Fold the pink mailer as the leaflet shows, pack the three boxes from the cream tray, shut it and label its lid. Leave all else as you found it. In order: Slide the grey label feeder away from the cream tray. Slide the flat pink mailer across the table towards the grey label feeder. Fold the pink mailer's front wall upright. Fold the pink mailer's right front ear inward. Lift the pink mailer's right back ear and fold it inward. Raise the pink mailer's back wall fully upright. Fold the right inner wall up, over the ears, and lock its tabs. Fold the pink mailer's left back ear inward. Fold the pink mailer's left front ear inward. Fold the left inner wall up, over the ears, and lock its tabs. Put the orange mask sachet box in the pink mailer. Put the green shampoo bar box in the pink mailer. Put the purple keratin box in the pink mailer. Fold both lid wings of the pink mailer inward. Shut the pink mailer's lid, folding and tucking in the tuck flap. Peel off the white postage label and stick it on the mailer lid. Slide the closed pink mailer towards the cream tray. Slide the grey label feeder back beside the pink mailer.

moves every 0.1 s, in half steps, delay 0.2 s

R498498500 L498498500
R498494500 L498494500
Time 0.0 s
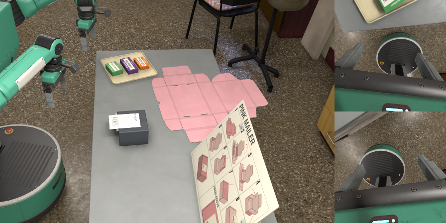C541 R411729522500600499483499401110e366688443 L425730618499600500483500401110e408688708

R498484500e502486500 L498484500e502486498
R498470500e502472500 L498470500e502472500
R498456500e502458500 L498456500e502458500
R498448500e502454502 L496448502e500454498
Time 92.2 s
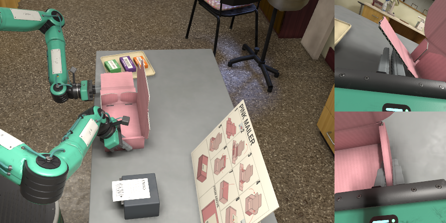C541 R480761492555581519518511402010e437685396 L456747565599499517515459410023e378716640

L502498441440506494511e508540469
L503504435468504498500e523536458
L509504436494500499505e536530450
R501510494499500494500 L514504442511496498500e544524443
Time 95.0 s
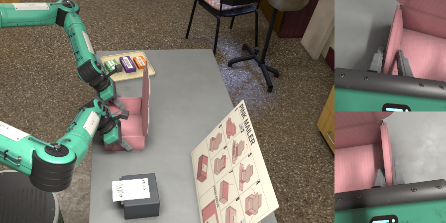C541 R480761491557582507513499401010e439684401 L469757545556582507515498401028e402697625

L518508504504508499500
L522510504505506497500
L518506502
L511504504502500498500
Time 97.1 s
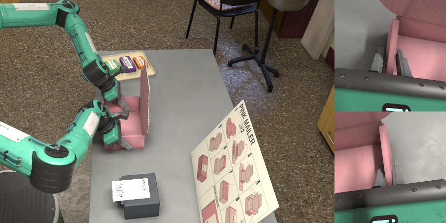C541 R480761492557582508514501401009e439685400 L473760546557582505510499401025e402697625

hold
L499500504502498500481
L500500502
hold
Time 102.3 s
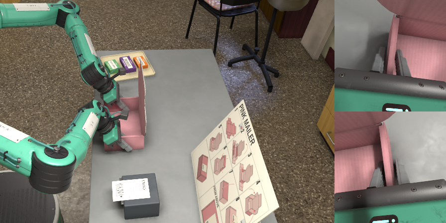C541 R480761492557581509514501401026e439685400 L472761546557582506511500401026e402697625

R484438497e498464489 L482430498
R478418496500496498500e493458482 L475416505499498504506
R478418489500492500500e487456471 L472420519498496510500
R482430478501480504503 L477438546495494524516
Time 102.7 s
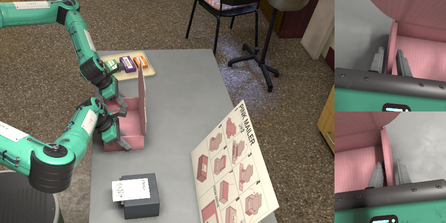C541 R478752491558581510514501401026e438679397 L470751546557582506511500401032e402691627

R487442465502462511500 L479460577494490540500
R491452453503448515503 L482474600493486547514e465468542
R492456447503442515500 L485480607491486545500e464476540
R496458450506442513500 L493484609493486535511e464484536
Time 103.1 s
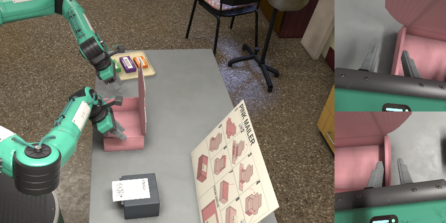C541 R475739486551583521534503406032e428670383 L465740558538592506516500401058e396683635

R500460457506442509500 L500492614495486526500e465490532
R511466467507442505503 L510496616497488516507
R519470475510440502500 L516500615498488508500
R530472484513440496500 L520504614500488502508
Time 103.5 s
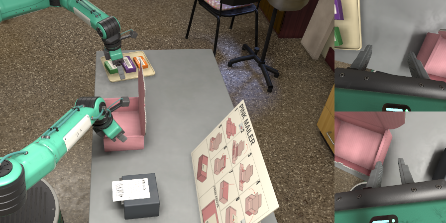C541 R475730476531586541568510428035e417667370 L465737581515599504526500404080e387680643

R538474491516440489500 L522504613500490500500
R545478499517440485500 L522502615502490498508e478498516
R552480506520442484500 L522502615502490498500e479498514
R555480509522442482500 L522502613500488498507e484498511
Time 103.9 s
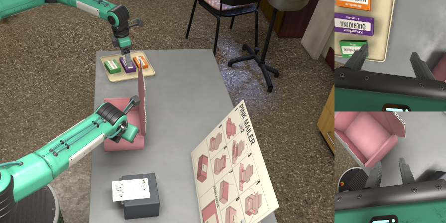C541 R482725472512580559592512464035e416671369 L469737605513599504534499406095e380680649

R555482509524444480500 L522504615500488500500e493500505
R541486508520456484500 L515502589500492500500
R519490506510478492500 L506496542
L498496508
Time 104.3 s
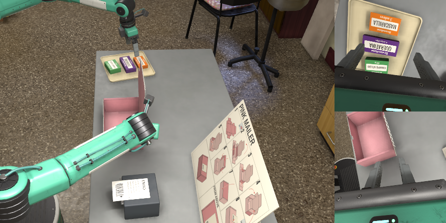C541 R494721474495569572600503505035e424678377 L474738629512599505541500409103e377680651

L496496497502500498500
hold
hold
hold
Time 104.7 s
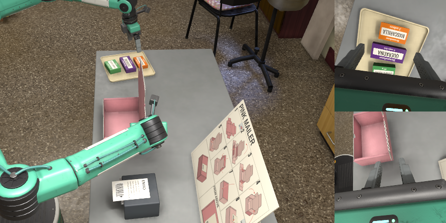C541 R495721474492568573599500510035e425679378 L475738632513599506542500409103e377680651

L508524500500502500500
L518548502500504500497
L522562500500506500500
L522562500500506500497
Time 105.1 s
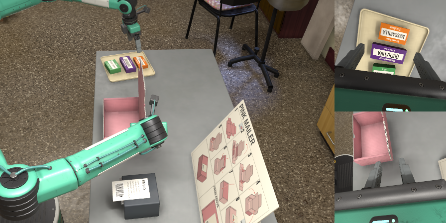C541 R495721474492568573599500510035e425679378 L476742632513599506541500409103e379682649

L516558501500504500500
L512550500500504498500e522522482
L506544501e515516487
L502538500
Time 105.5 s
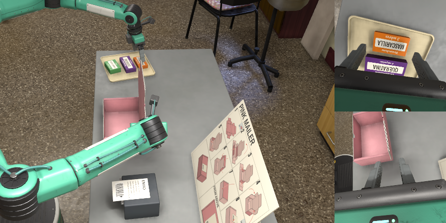C541 R495721474492568573599500510035e425679378 L481755632512599505538500407097e383688646

L498524500
L498506500500500500500
hold
hold
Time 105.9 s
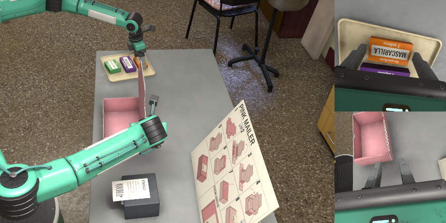C541 R495721474492568573599500510035e425678378 L481761632513599505537500407097e384690645

L498498500500500500497
hold
hold
L498498500500500500496
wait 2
L498498500500500500497
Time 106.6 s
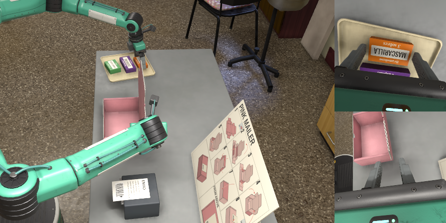C541 R495721474492568573599500510035e425678378 L481761632513599505537500407093e384690645

hold
L498498500500500500497
hold
L498498500500500498497
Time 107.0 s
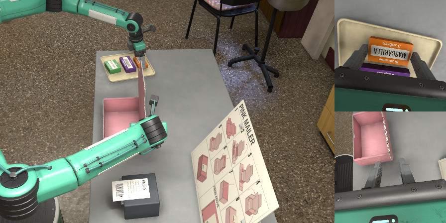C541 R495721474492568573599500510035e425678378 L481761632513599505537500407087e384690645

hold
L496498499500500500497
hold
L498498500
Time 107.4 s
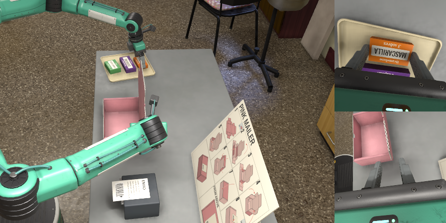C541 R495721474492568573599500510035e425678378 L481761632513599505537500407082e384690645

hold
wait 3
L498462500
L496426497
L491414482
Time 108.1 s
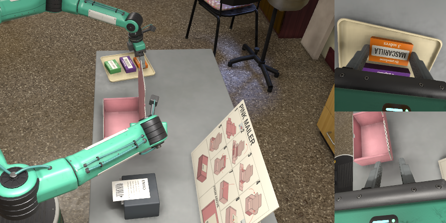C541 R495721474492568573599500510035e425678378 L481759632513599505537500407082e383689645

L485432460500502500500
L478452435500506500500e504476501
L472470415500508500500
L467478402500508500500
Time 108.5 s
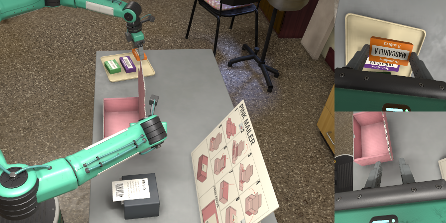C541 R495721474492568573599500510035e425678378 L479745625513599505535500406082e382683647

L466480395500508500500
L466480395500508500500
L466480395500508502500e524496482
L466480395498508502500e526492481
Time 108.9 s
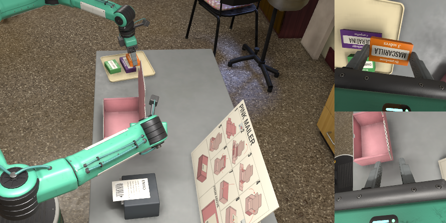C541 R495721474492568573599500510035e425678378 L472741603514599505529500404082e383682646

L466480395498508500500e531492476
L468484396500508500500e534496472
L472484395500508500500e542500463
L478490394500508502500e547504456
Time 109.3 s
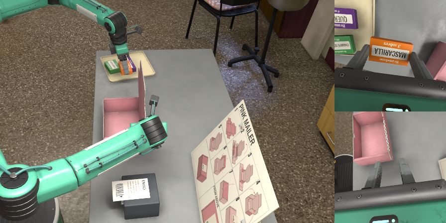C541 R495721474492568573599500510035e425678378 L466737581514599504524500403082e389680642

R498498500 L485494393500508500500e553500447
L491498392500508500500e554504442
L495500393498508500500e556506434
L497502393498508500500e555506429
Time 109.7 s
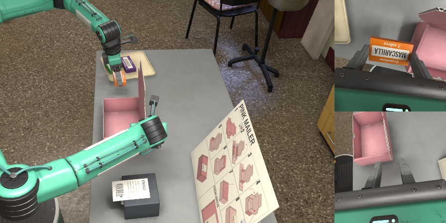C541 R495721474492568573599500510035e425678378 L463736559514599503518501402082e400680632

L499502394500508500500e554502425
L499502394500508500500
L497500402498508500500
L498500438
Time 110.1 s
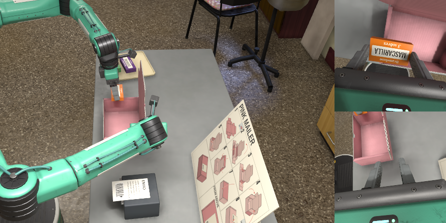C541 R495721474492568573599500510035e425679378 L463737536514599502513501401082e411681616

hold
L498498502
hold
L498498502
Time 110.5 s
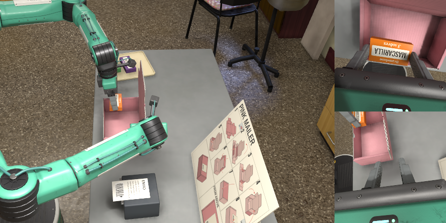C541 R495721474492568573599500510035e425679378 L463737528514599501511500401082e414682611

hold
L497498504
hold
L497498504
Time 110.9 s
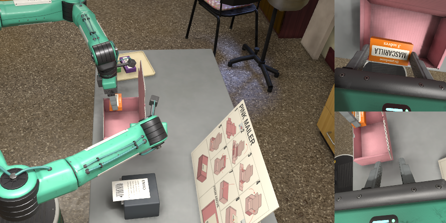C541 R495721474492568573599500510035e425679378 L463737528514599501511500401082e414682611

hold
hold
L538524503500498500500
L574552507500496500500
L574570507500496500500e514534462
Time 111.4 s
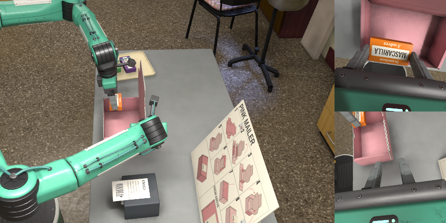C541 R495721474492568573599500510035e425679378 L463737528514599501511500401082e414683610

L552572504e511532467
L526574503500498498500e505536476
L506572501e499542485
L500554502e498530491
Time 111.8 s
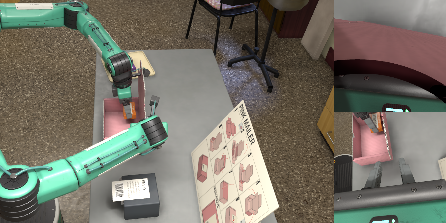C541 R495721474492568573599501510035e425679378 L477752529513599502513500401082e416690603

L497534504
L498514502
hold
hold
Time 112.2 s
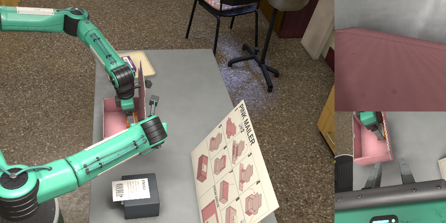C541 R495721474492568573599500510035e425678378 L478762529514599502514500401082e416693603

L498508502500500500513
hold
hold
hold
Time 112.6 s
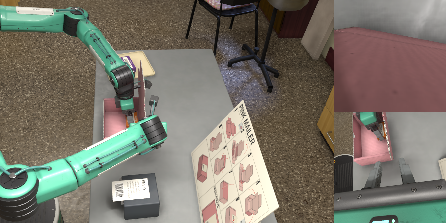C541 R495721474492568573599500510035e425679378 L478763529514599502514500401095e416694602

hold
hold
hold
L498456502
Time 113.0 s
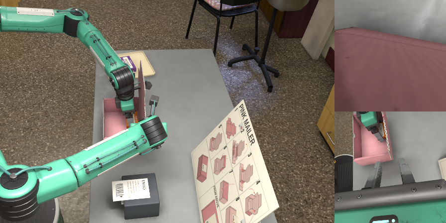C541 R495721474492568573599500510035e425678378 L478763529514599502514500401095e416694602

L496412501
L495392505
L489404514e502452513
L474434540500496500500e486464540
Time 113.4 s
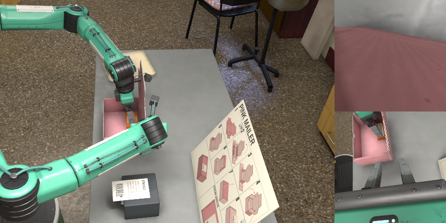C541 R495721474492568573599500510035e425678378 L477749530514599502514500401095e416688604

L456462569500492500500e468478569
L441484592500492502500e452496588
L435490599500492502500e443496593
L435492601500490500500
